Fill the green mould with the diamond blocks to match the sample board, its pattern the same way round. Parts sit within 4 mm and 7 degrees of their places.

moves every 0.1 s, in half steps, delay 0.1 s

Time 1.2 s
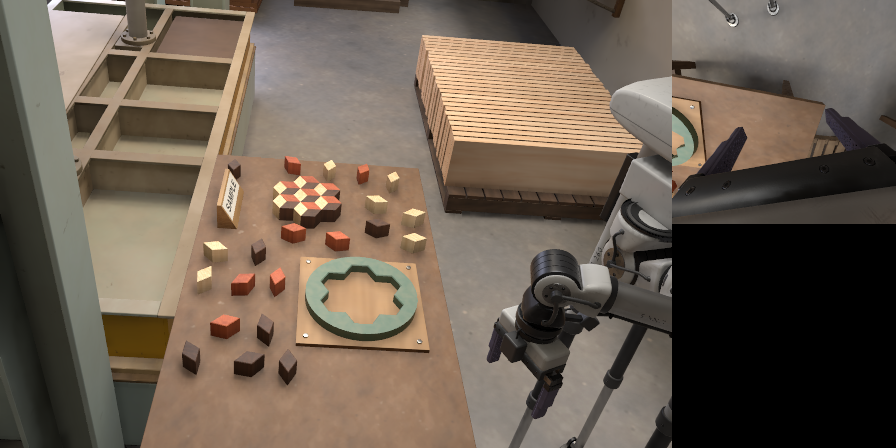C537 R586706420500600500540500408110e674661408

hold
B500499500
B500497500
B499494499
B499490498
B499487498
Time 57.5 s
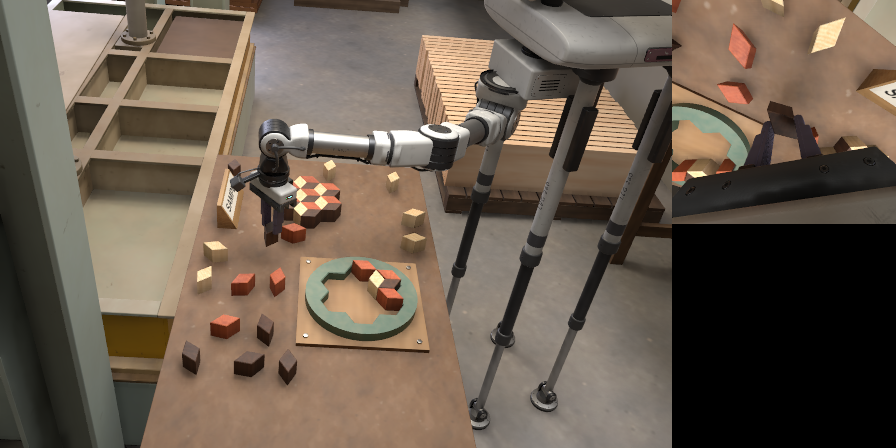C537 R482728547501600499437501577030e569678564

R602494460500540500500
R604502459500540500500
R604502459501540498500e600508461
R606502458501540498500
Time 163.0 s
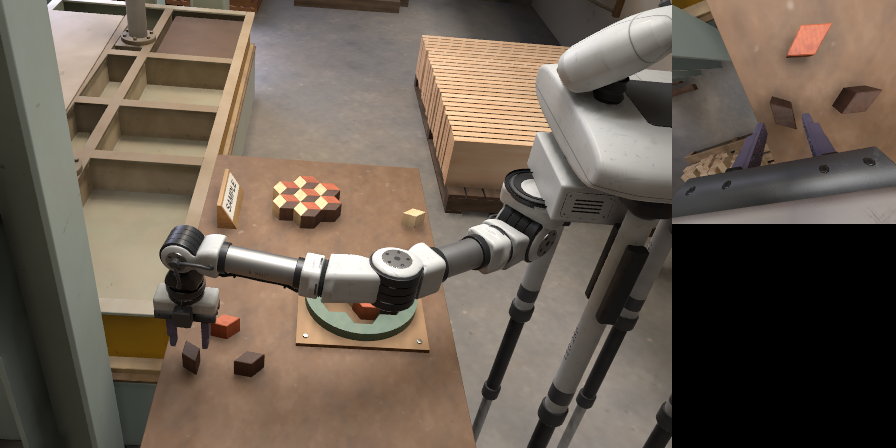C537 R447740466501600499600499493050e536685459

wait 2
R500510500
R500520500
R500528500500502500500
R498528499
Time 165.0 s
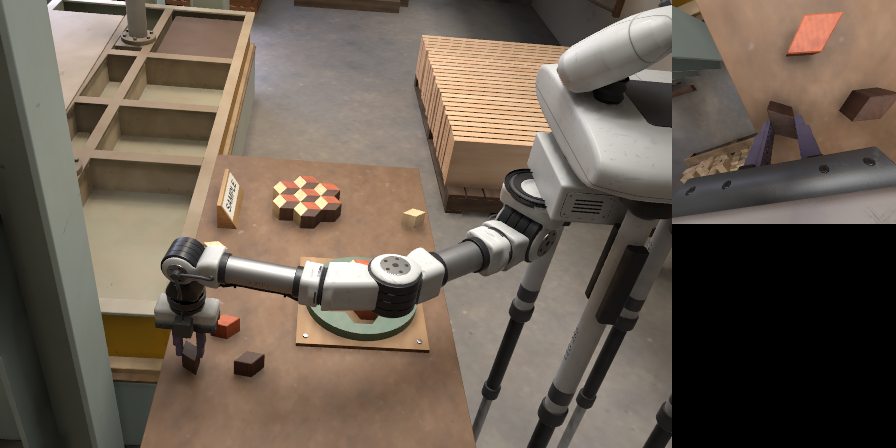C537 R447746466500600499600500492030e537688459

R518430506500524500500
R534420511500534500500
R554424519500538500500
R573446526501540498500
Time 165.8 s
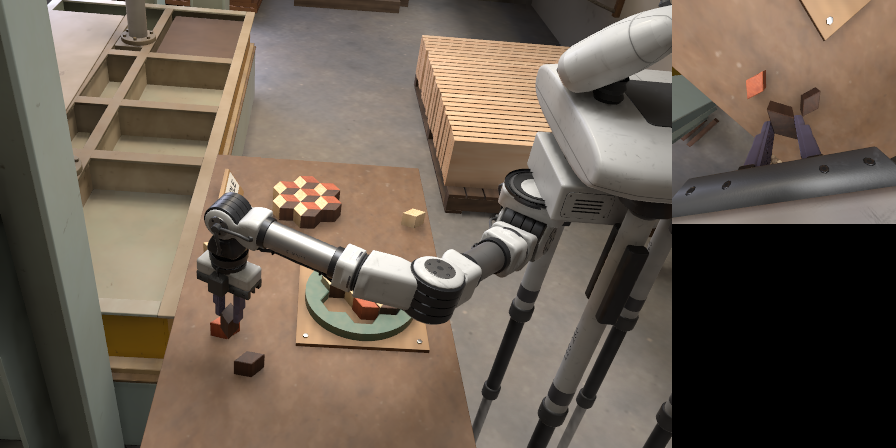C537 R467726473499600499587500450030e552677444

R602502535501540498500
R599502536501540498500
R599502536501540498500e552512469
R599502536501540498500
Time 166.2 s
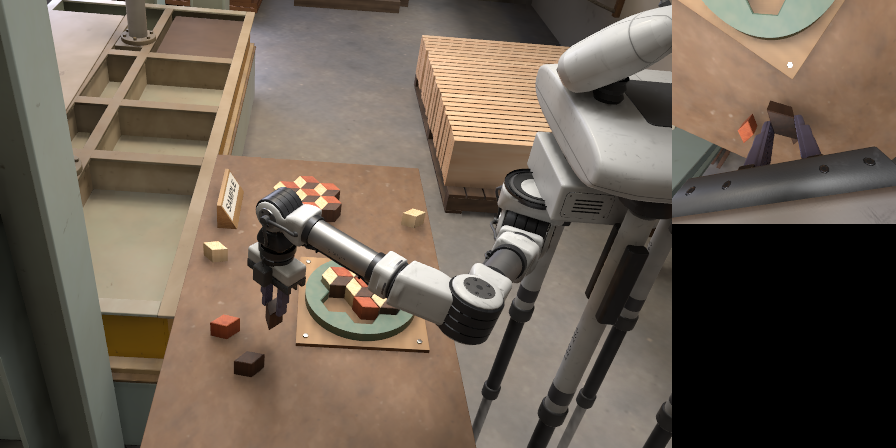C537 R488726480499600499569500427030e566677434

R600502534501540498500
R600500534500540497500
R599500536500542497500
R599502536501542498500
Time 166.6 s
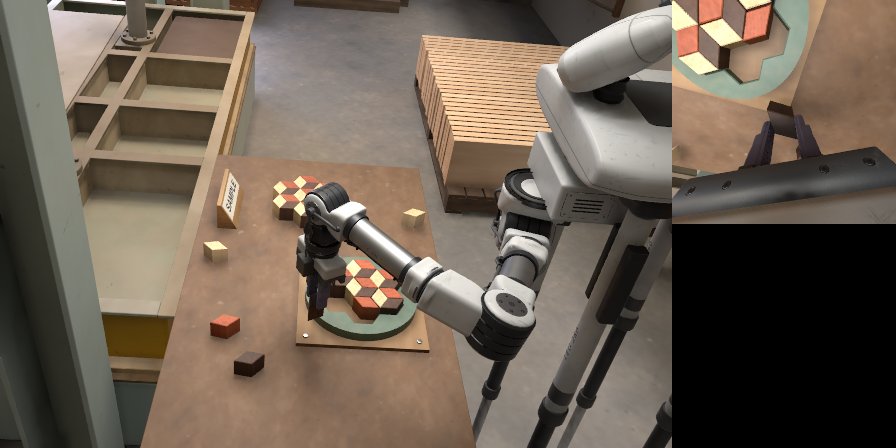C537 R509726487499600499545500411030e577679428

R596504533501540498500
R584512529501540498500
R566526526501540498500
R545532517501532498500
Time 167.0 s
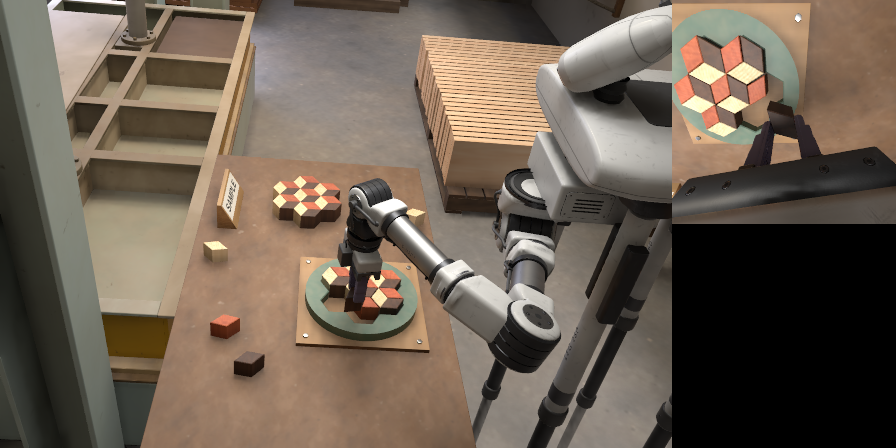C537 R529727494499600499517500401030e586682425

R524524508501522498500
R509514505501512498500
R503506502
R502502501500502500500
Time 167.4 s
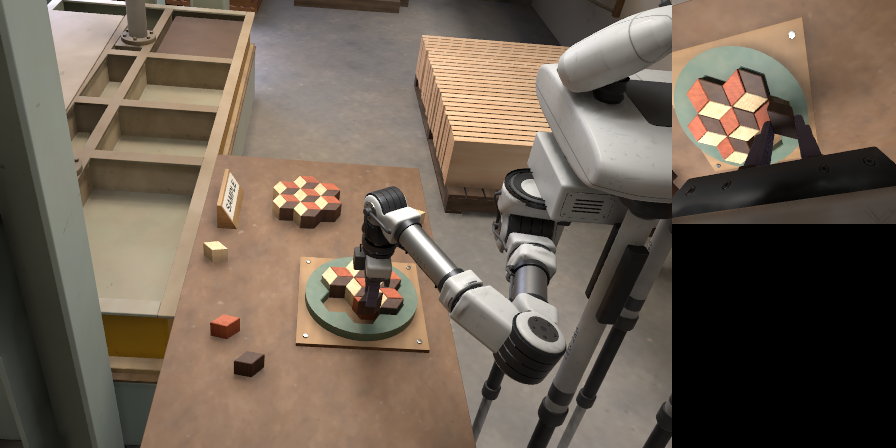C537 R535732496500600501500501400030e588686424

hold
hold
R500502500
R500506500
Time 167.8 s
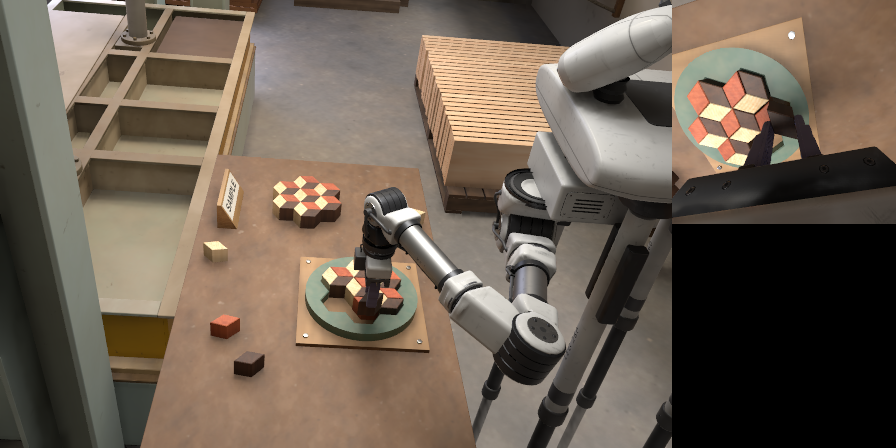C537 R535732496500600501499501400030e588686424

R500510500500498500500
R500512500
R500512500
R500512500
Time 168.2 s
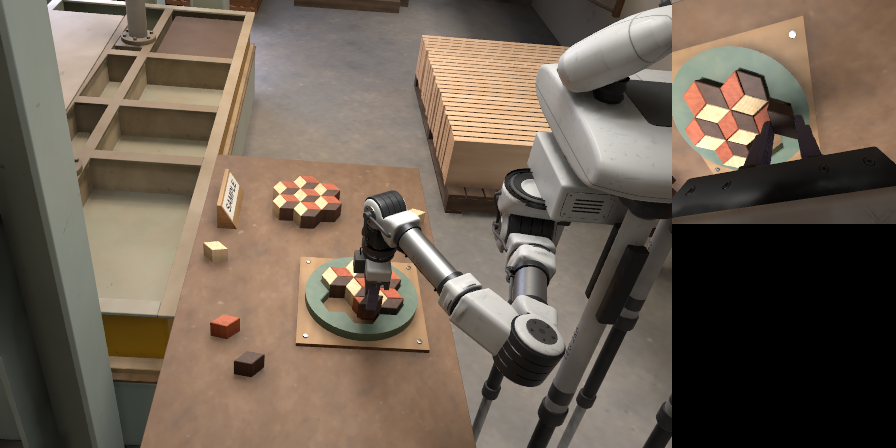C537 R535734496500600501499501400030e588687424

R500510503
R499510504
R499510504
R500510503
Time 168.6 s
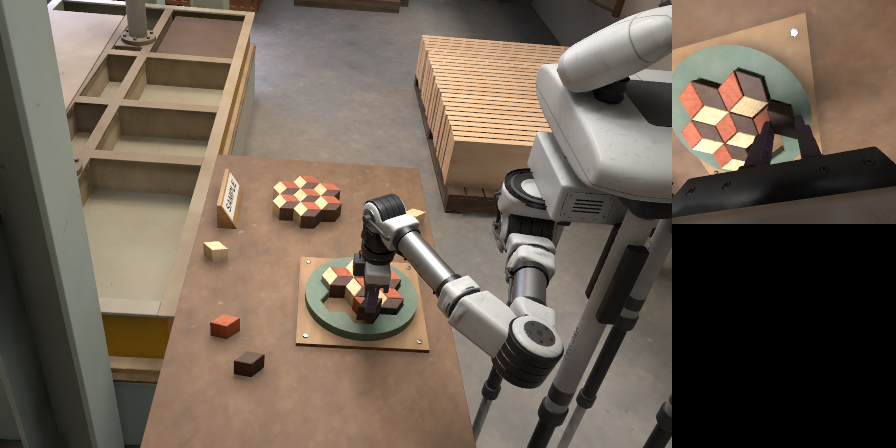C537 R535737497500600501499501400030e588688424

R500510503
R499510502
R500512500
R500512500
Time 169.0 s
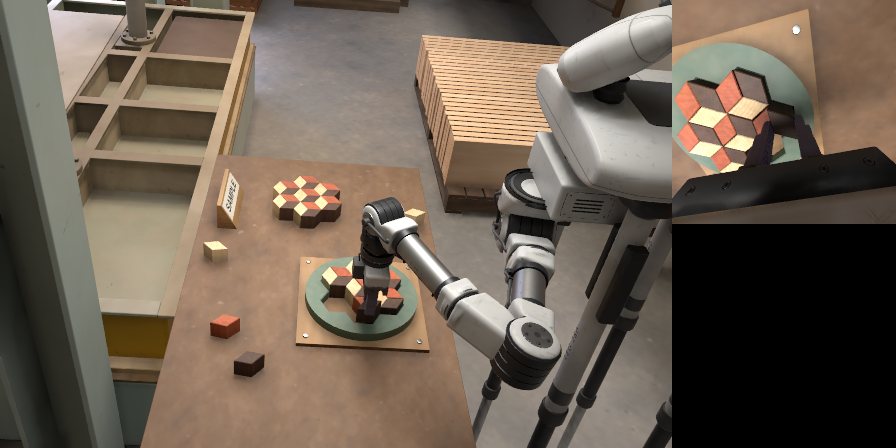C537 R535739497500600501499501400030e587689424

R500512500
R500510500
R500510500
hold
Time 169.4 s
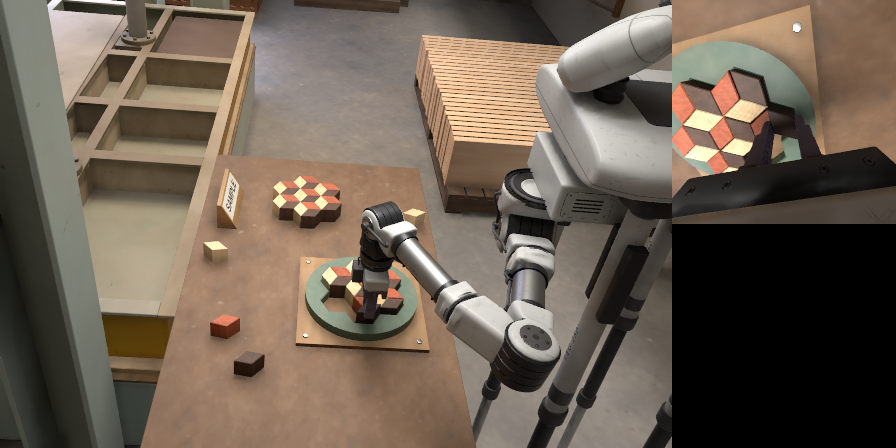C537 R535741497500600501499501400030e587690424

R500504500500500500510
hold
hold
hold
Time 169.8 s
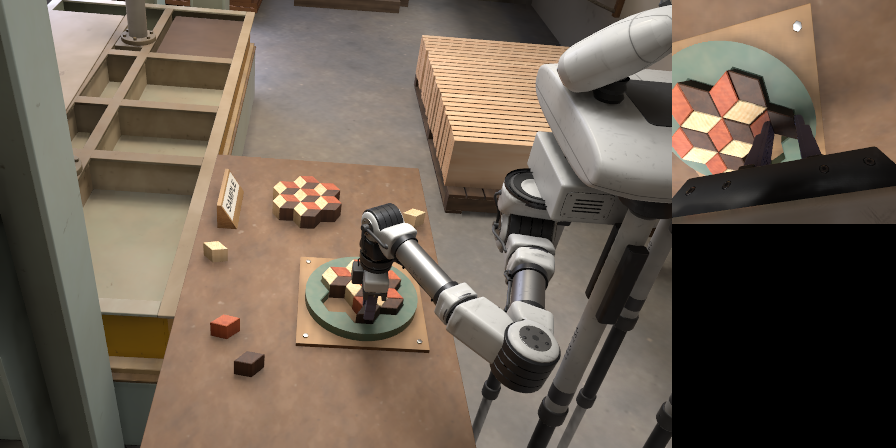C537 R535742497500600501499501400032e588691424

hold
hold
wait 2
R500492500
R496480499500498500500
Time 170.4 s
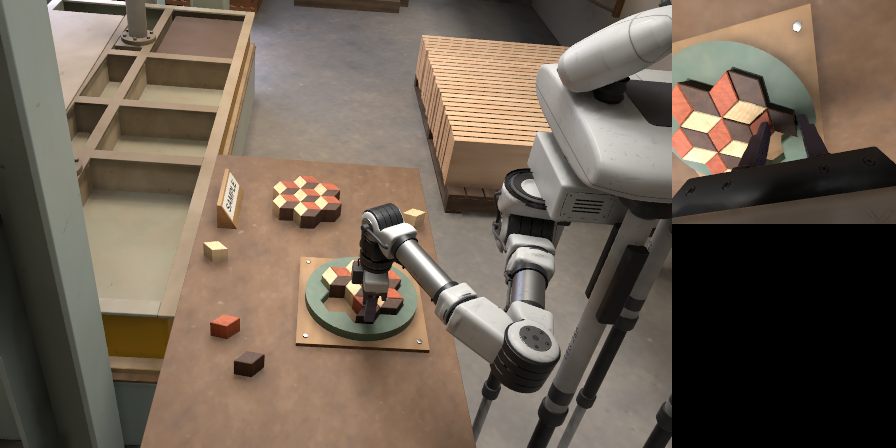C537 R535742497500600501499501400040e588691424

R480468497500494500500
R459462494500488500510
R430472492500478500500
R406488488500470500500
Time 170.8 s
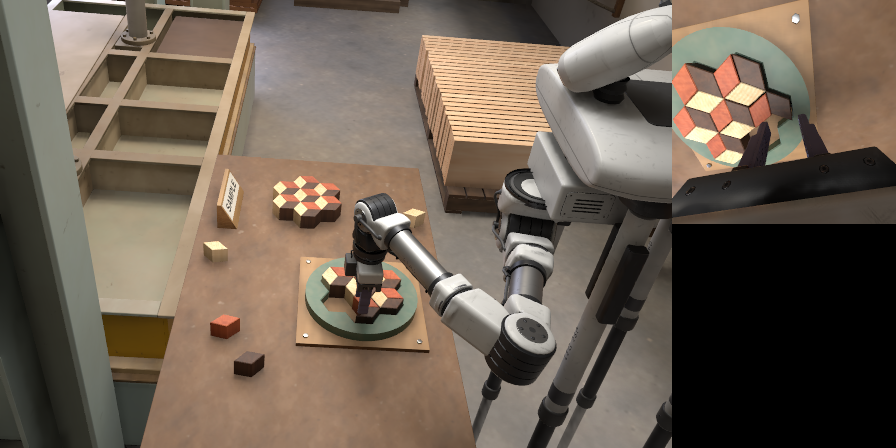C537 R529735496500600501506501400040e585688425

R391498487500466500500
R387500486500464500500
R385500485499462502500
R385500485499460502500
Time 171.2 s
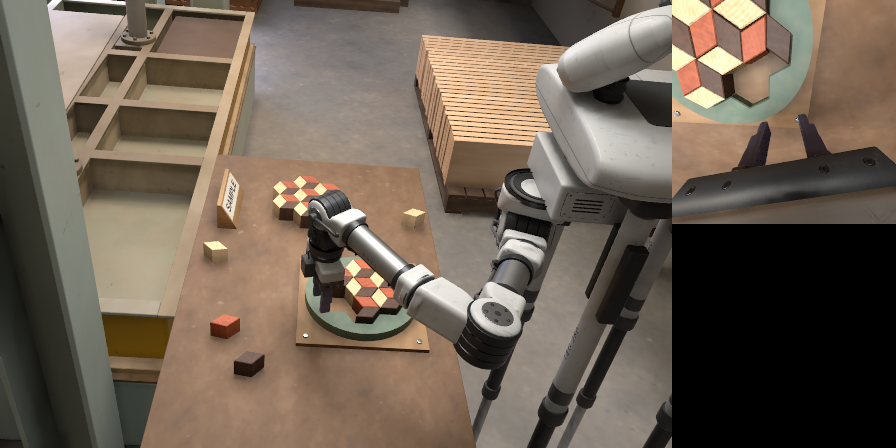C537 R507735494501600501530500405046e572685430

R385500485499460502500
R385500485499462502500
R385502485499464502500
R388506485499464502500
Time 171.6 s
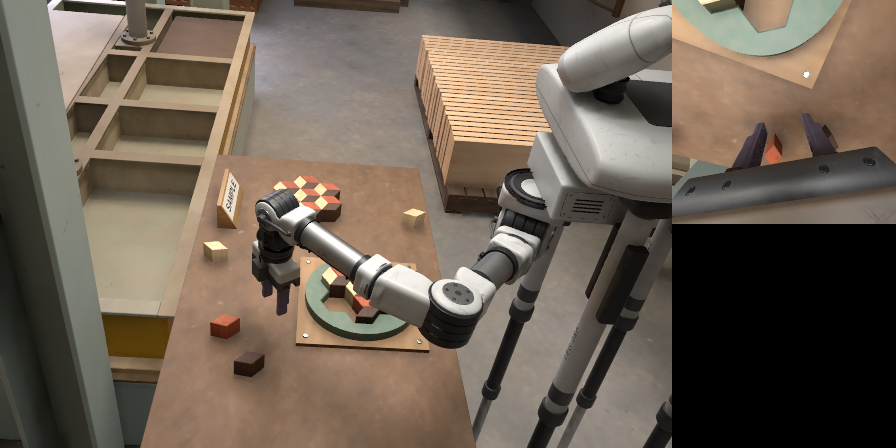C537 R483735491501600500556499417050e558683438

R400516486499470502500
R416524488499478502500
R442524493499488502500
R468520496499494502500
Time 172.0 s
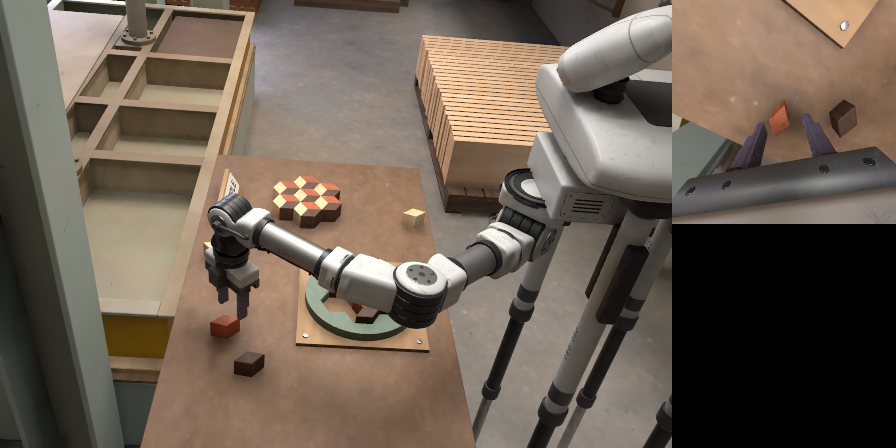C537 R463738488501600499571499429050e545684449

hold
R497504498
hold
hold
R500510500
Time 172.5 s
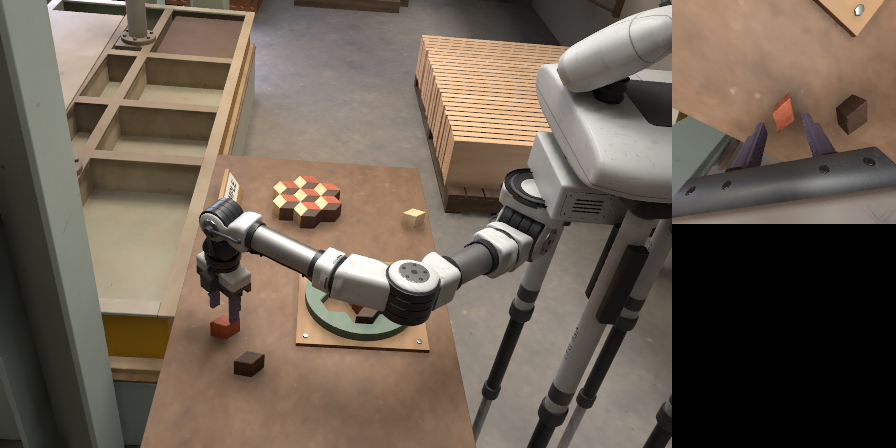C537 R461740488500600499572499430050e543685452

R500520500
R500528500
R500528500
R500522500
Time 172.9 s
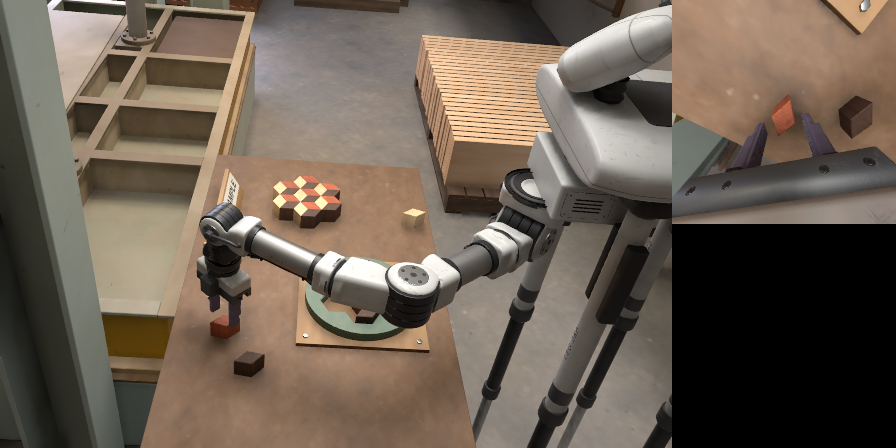C537 R461743488500600499572499430050e543687451

R500512500
R500506500
Re500508500
R500500500
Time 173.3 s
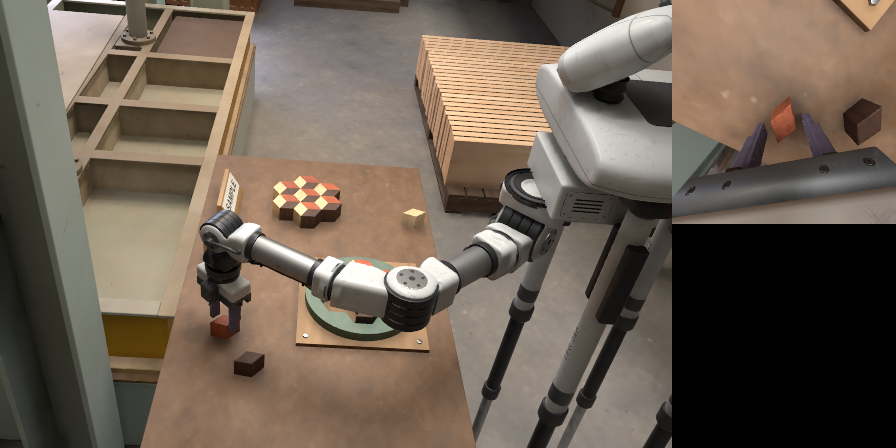C537 R461747488500600499572499430050e543688451

R500498500500498500460
R500498500500498500460
R500500500500500500460
hold
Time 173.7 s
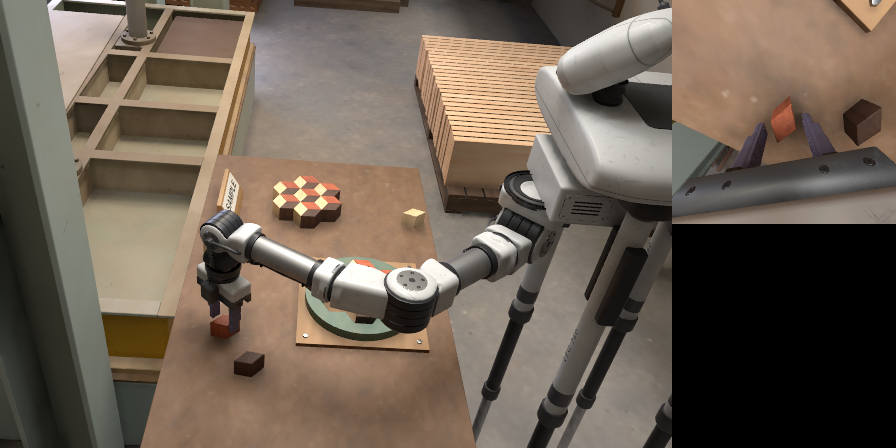C537 R461747488500600499572499431050e543689451

hold
R500500500500500500460
hold
hold
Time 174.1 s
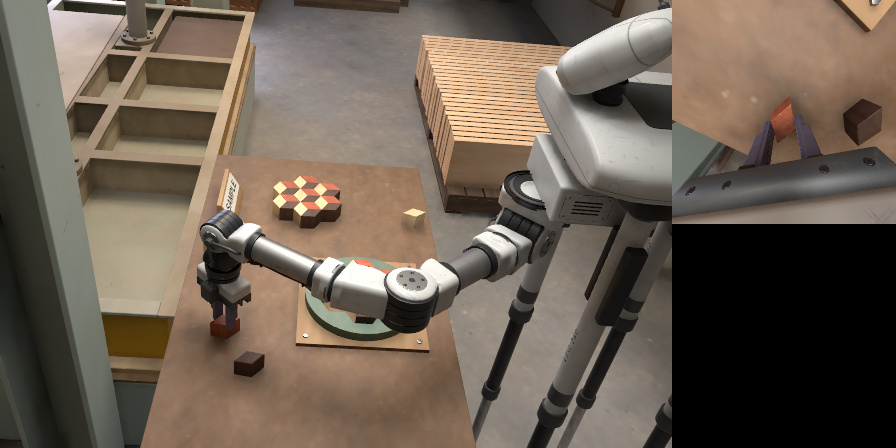C537 R461747488500600499572499431030e543689451

R500498500
R502486501
R503468502500502500500
R511440506500508500500
R524422511502514501500
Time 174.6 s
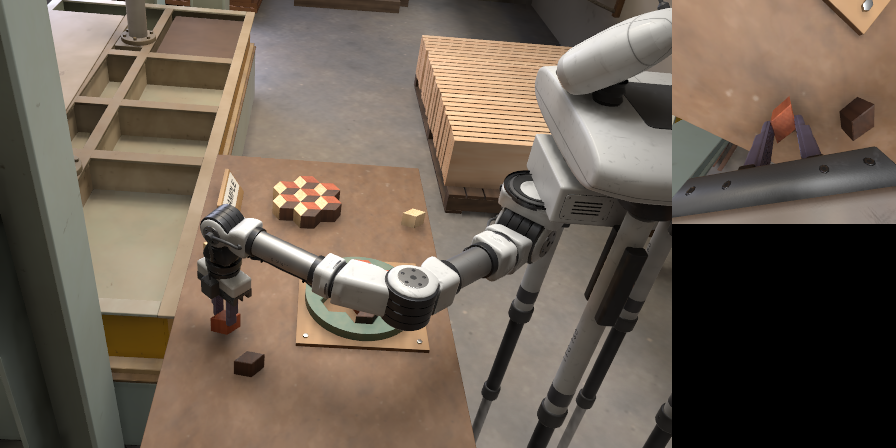C537 R461742488500600499571499430030e543688451

R548420519500522500500
R569434528500528500500
R586462536501534498500
R596486539501538498500
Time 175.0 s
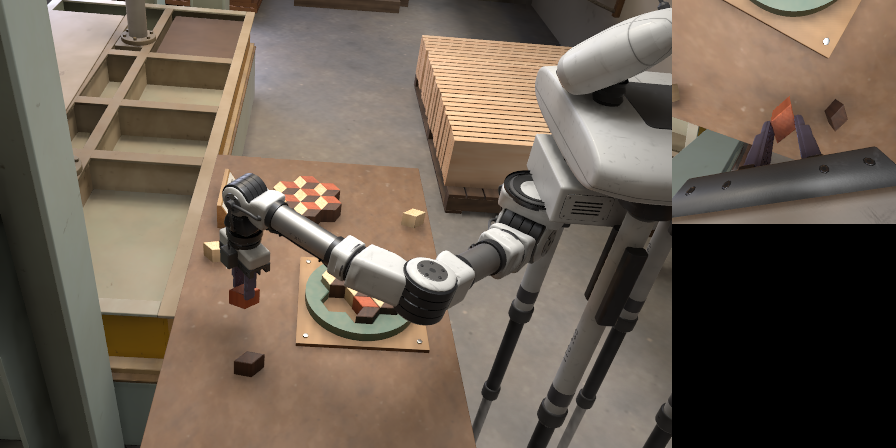C537 R472727493499600499558500419030e548680447

R602500541501540498500
R604500542501538498500
R605500543500538497500
R605502543500540497500e532510474
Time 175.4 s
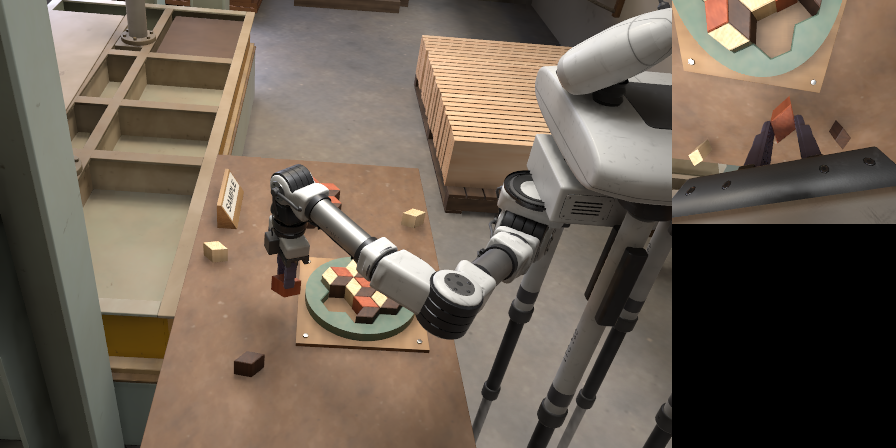C537 R493726501499600500534500406030e557679440

R602504541501538498500e525516481
R595506538501536498500
R578520533501530498500
R559530525501522498500
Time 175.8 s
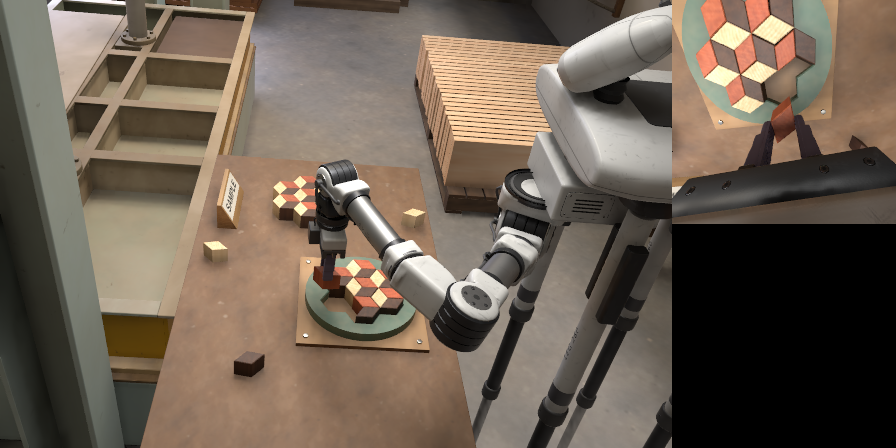C537 R514727509499600500507500400030e563681435

R536530515501514498500
R517520508
R506510502
hold
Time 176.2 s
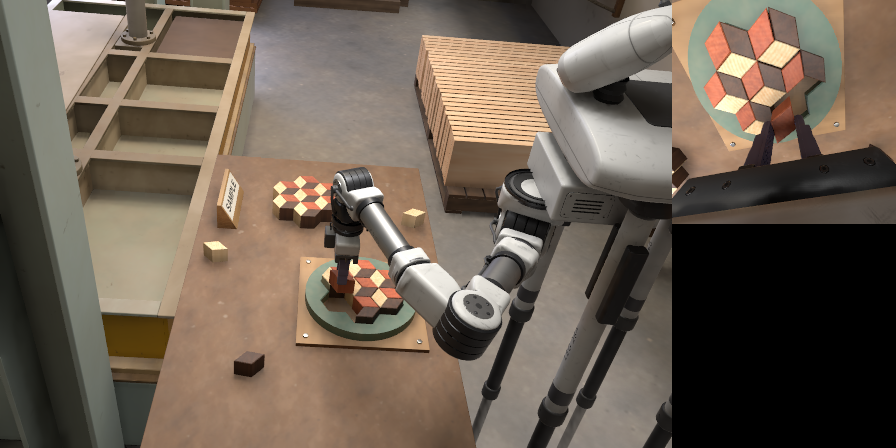C537 R521732512500600500499500400030e565684434

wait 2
R499502502
R499508502497500500500
R500512500
R500512500
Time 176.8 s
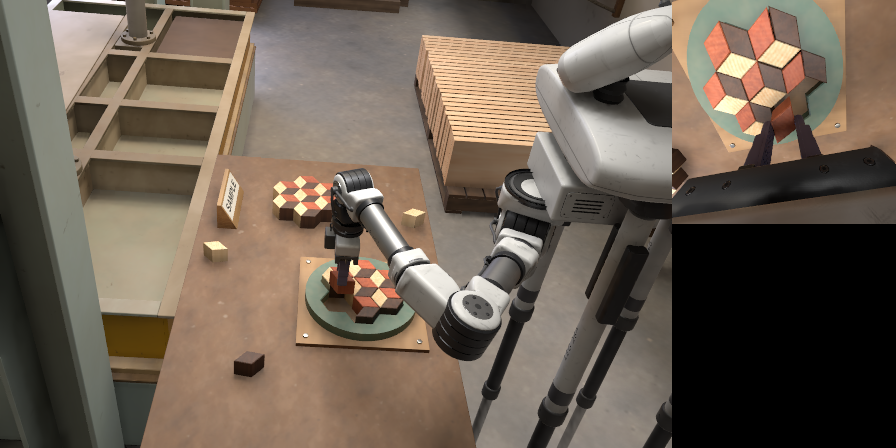C537 R521733512500600500499500400030e564685434

R500510500
R502510501
R503510502
R503510502
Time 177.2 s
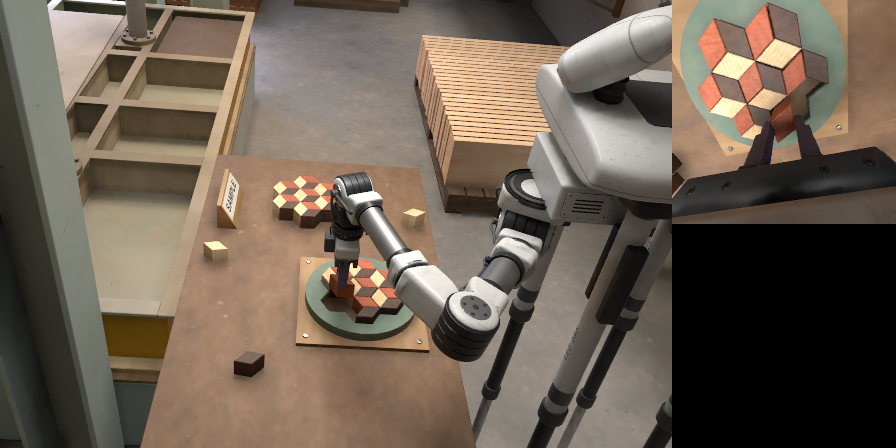C537 R521735512500600499499499400030e564686434

R503510502
R503510502
R503510502
R502512501
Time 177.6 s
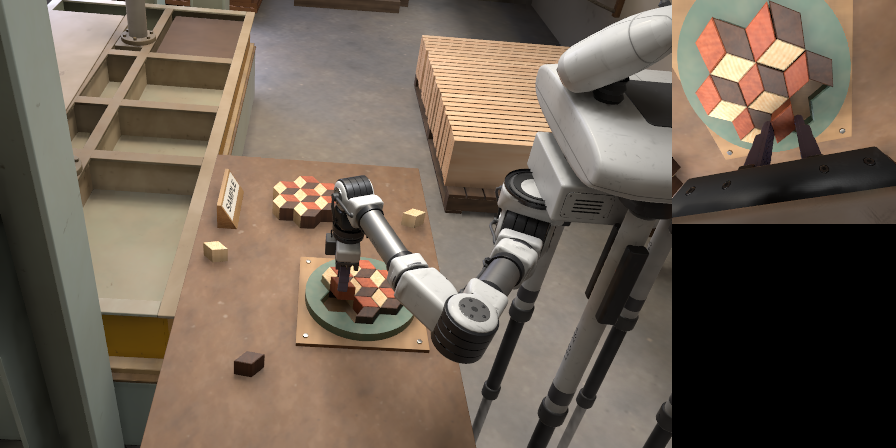C537 R521737513500600499499499400030e564687434

R500512500
R498512499
R498510499
R500510497
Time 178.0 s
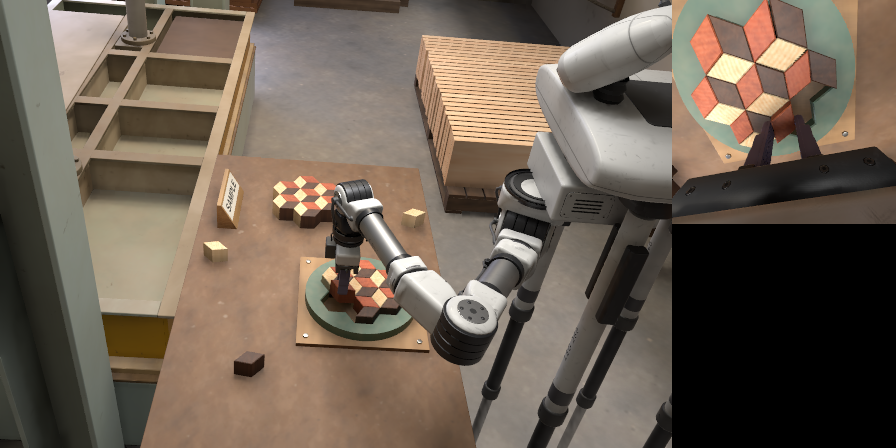C537 R521740513500600499499499400030e564688434

R500510497
hold
R500504500500500500510
hold
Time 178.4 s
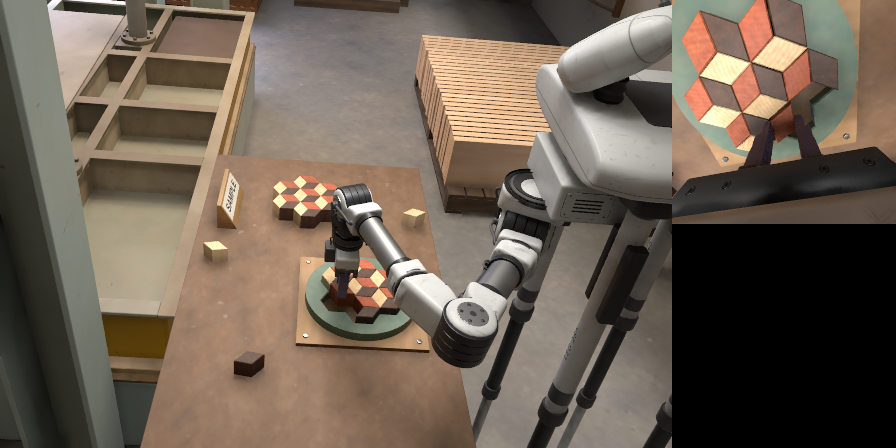C537 R521742512500600499499499400030e564689433

hold
hold
hold
hold
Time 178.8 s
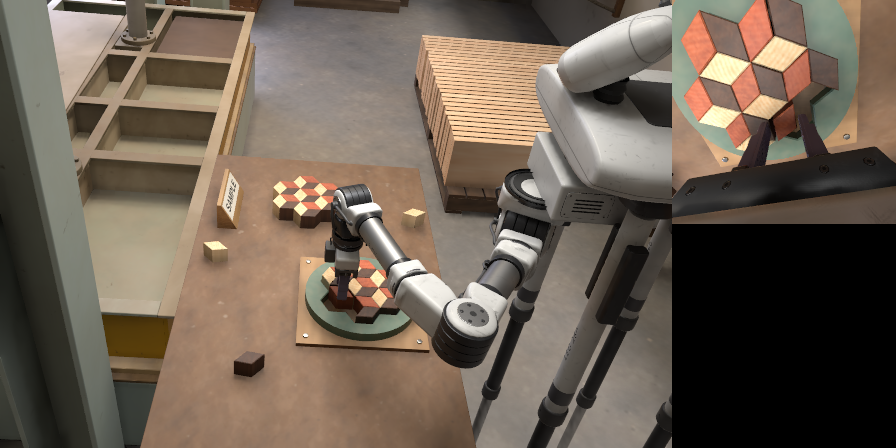C537 R521742512500600499499499400039e564689433

hold
R502492501
R502480504
R508468516500496500500
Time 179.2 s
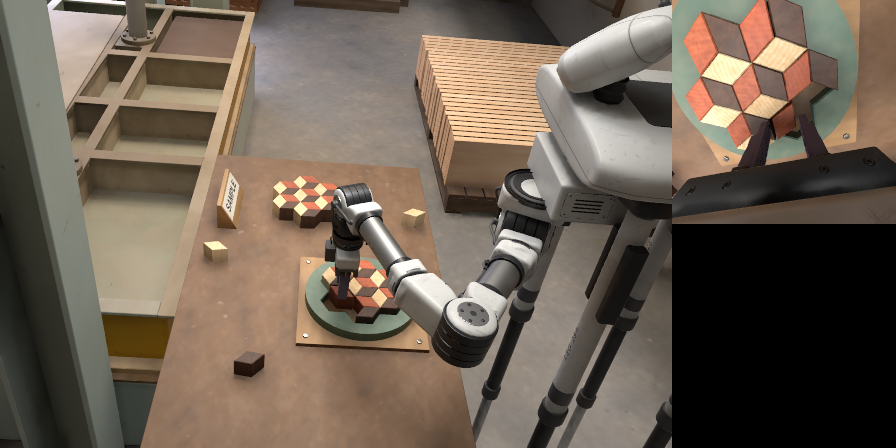C537 R522741513500600499499499400040e564689433

R518462532500492500510
R533472556500486500500
R546488575500482500500
R553498589500480500500
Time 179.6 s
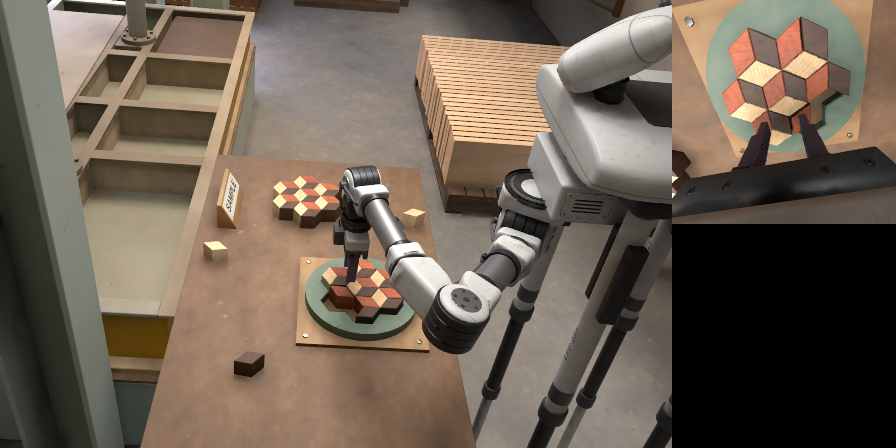C537 R527735521500600499506499400040e560684436

R555500595500478500500
R557500599500476500500
R559500601501476498500
R560500599503476500500
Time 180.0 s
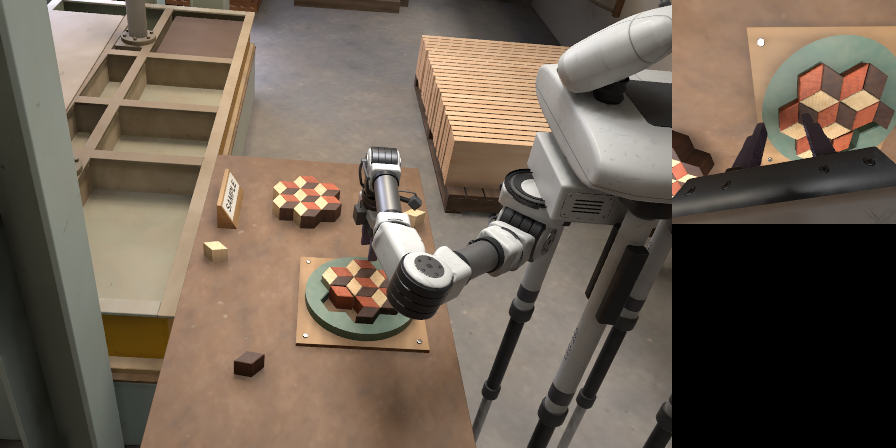C537 R538735541499600499523499403050e546679449

R558500598503476500500
R558500598503476500500
R557500599501476498500
R558500598500476500500e452480627
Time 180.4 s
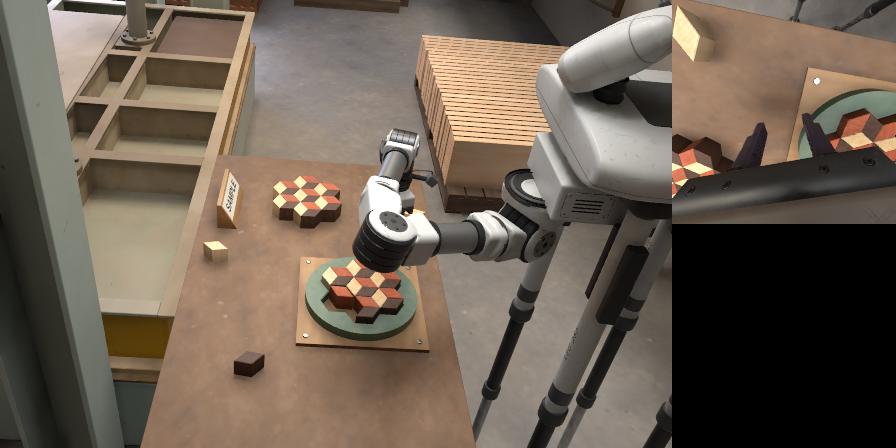C537 R551735561500600499539499408050e532673470

R560500599502476501500
R558502598503476500500
R558504595501478498500
R549514583501482498500
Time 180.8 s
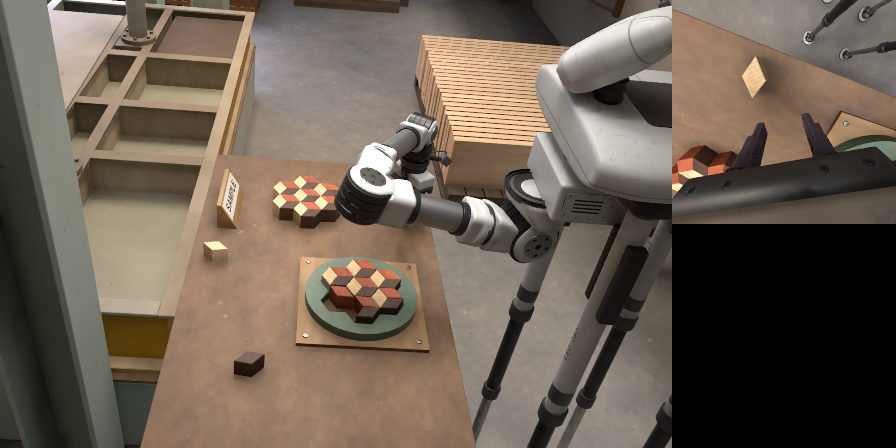C537 R563735581500600499554499416050e524668498

R539522568503486500500
R526524542503492500500
R513518523
R504508508500498500500
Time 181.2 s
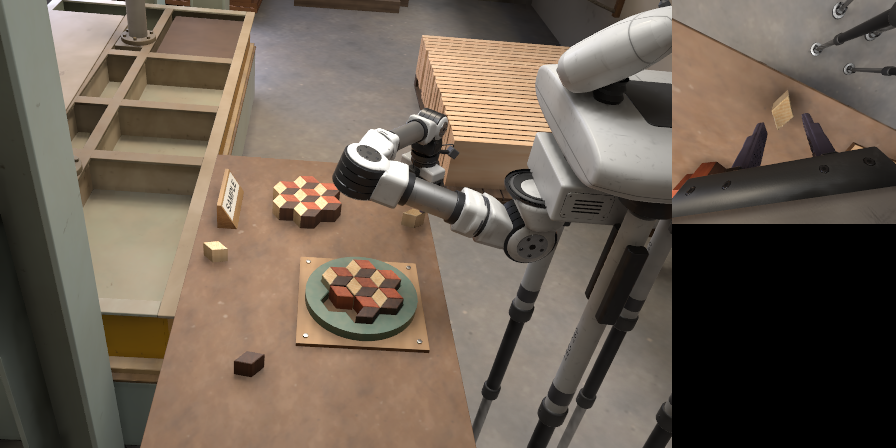C537 R571739593500600499561500421050e523667517

hold
R500500500
hold
R500502500
R498510499
R498518499
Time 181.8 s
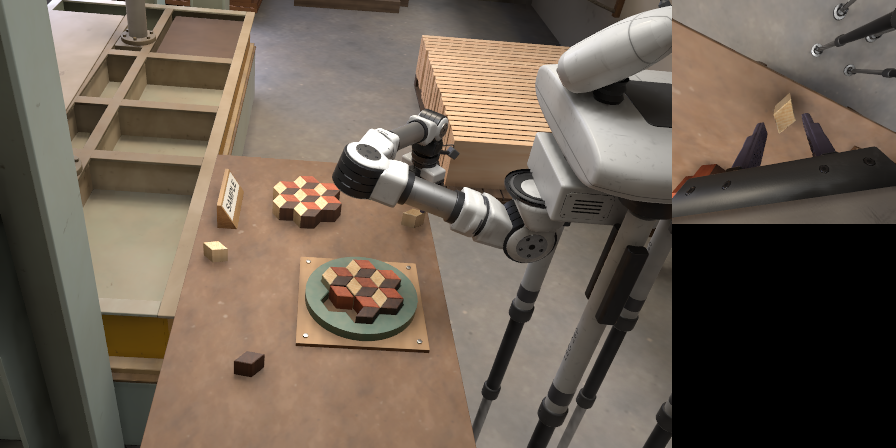C537 R571740594500600499562499422050e523668519

R498526499500502500500
R498528499
R501522498
R500514500
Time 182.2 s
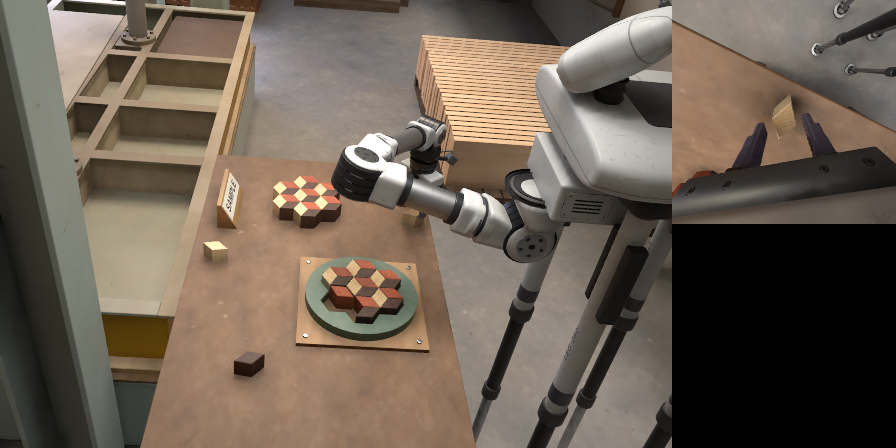C537 R570745593500600499561499421050e523670519

R500506500
hold
R500500500500500500460
R500500500500500500460
R500500500500500500460
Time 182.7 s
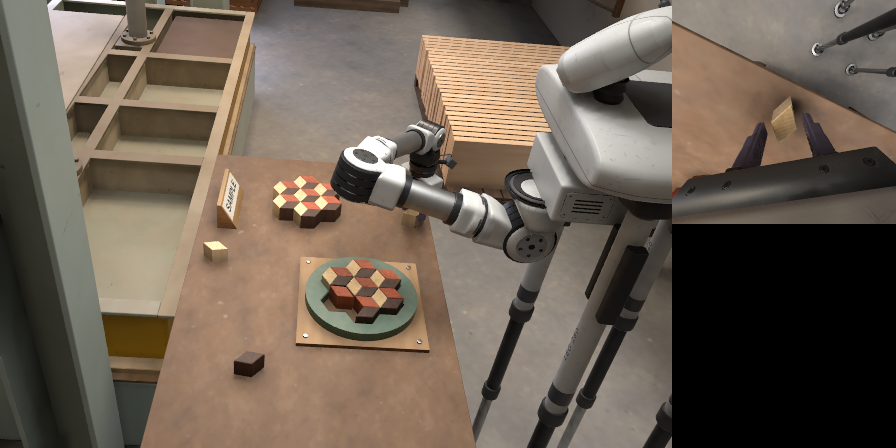C537 R571747593500600499561499421050e522671519

hold
hold
R500500500500500500463
hold
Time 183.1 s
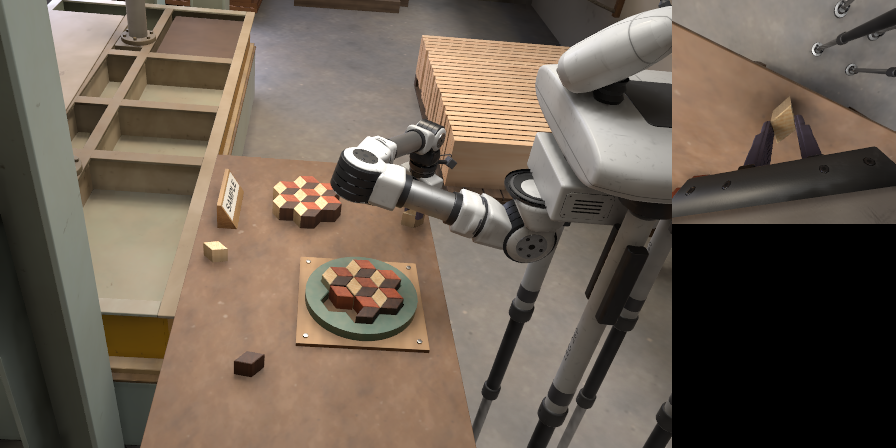C537 R571746593500600499561499421030e522671519

hold
R500498500
R500486500
R498468496500496500500
R493442487500486500500
R482422474500478500500
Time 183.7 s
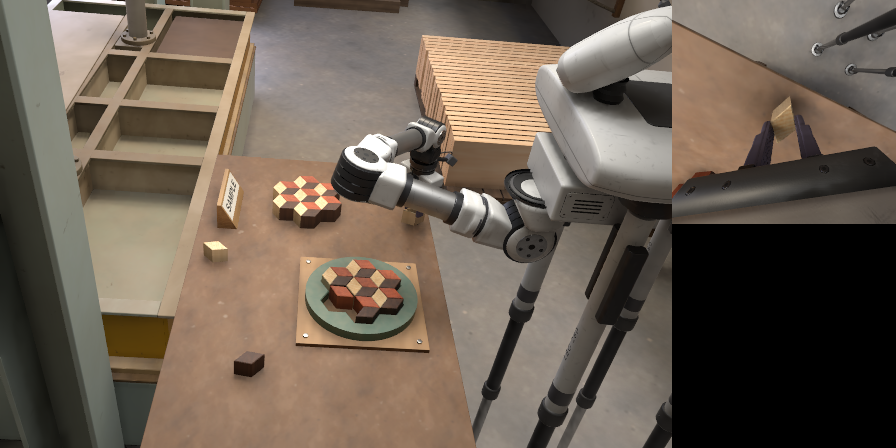C537 R570743593500600499562499422030e523669518

R468420450500470500500
R454434429500464500500
R445462415500460500500
R441486406498458499500
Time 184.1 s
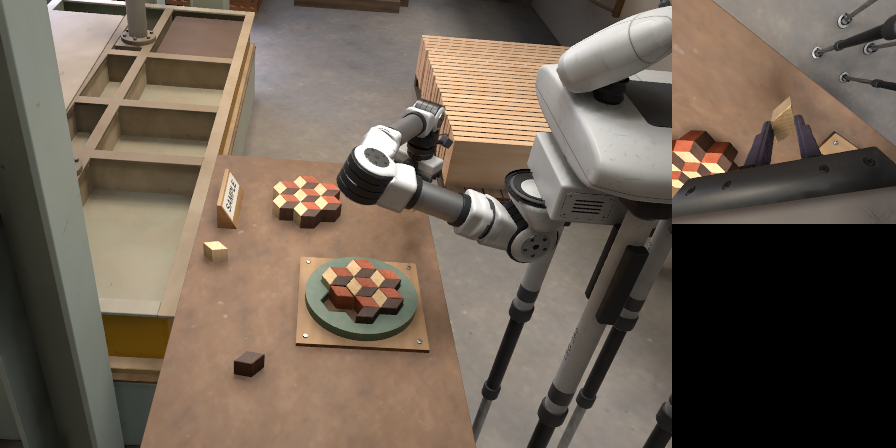C537 R564728584500600500577500436030e525662503

R442500402498458499500
R443500401500460500500
R447500399500460500500
R448500400497460500500
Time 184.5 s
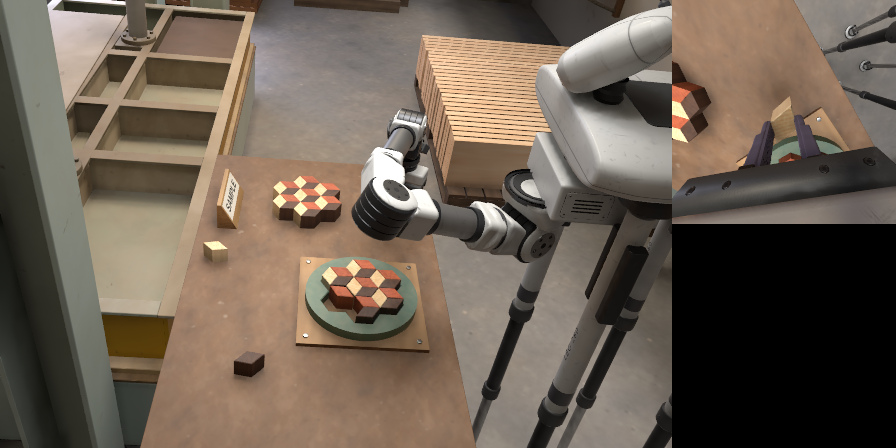C537 R552726564501600500592500461030e532662476

R450500398497460500500
R451500397500460500500
R455500395500460500500
R458500394497460500500
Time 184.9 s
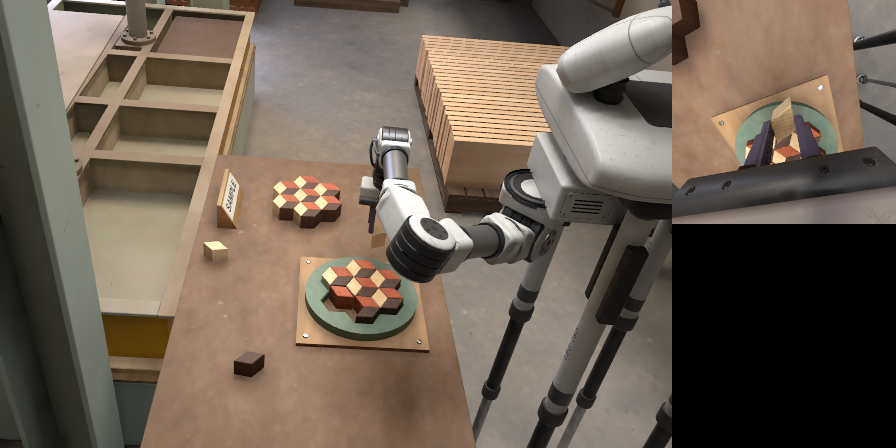C537 R541726543501600500599499490030e547665453

R460500394497460500500
R462500392500460500500
R466502393500460500500
R468506397500462500500e576520457
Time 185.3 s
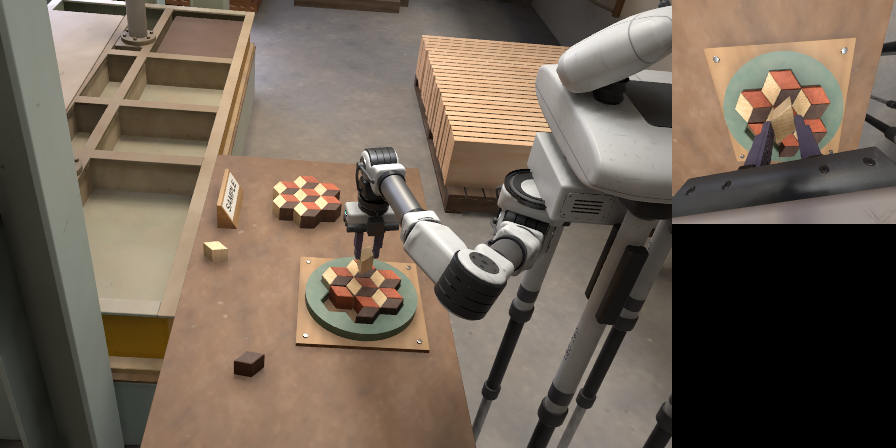C537 R533726521501600500598499519030e566668437

R473518411497464500500
R480528427497468500500
R489526456499478502500
R496518479500488500500
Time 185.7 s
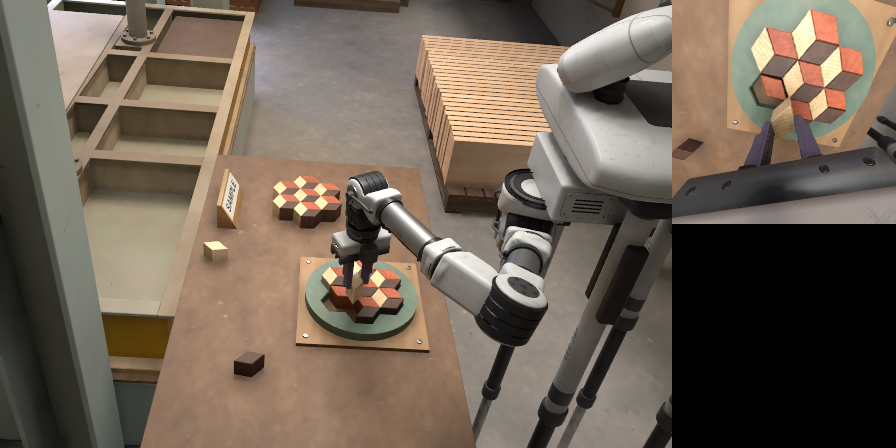C537 R527730502501600500590499544030e579671429

R498510493
R498504499
hold
hold
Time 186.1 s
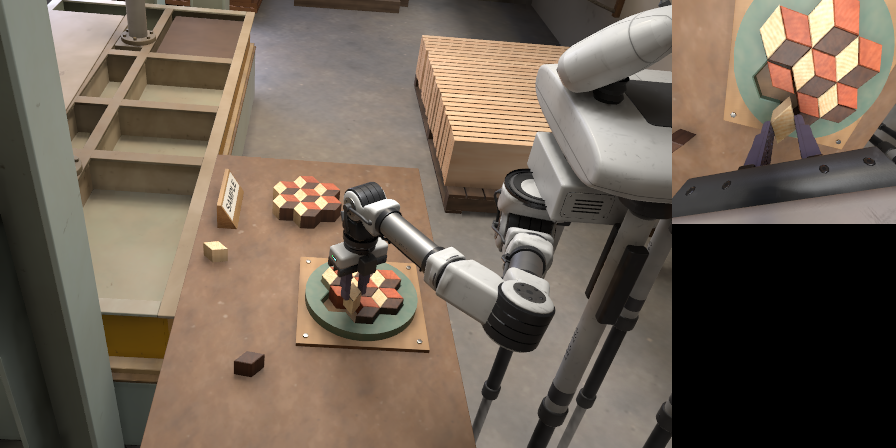C537 R526732499501600500587499549030e581673428

R500502500
R500506500500498500500
R502510501
R502512501
R500512500
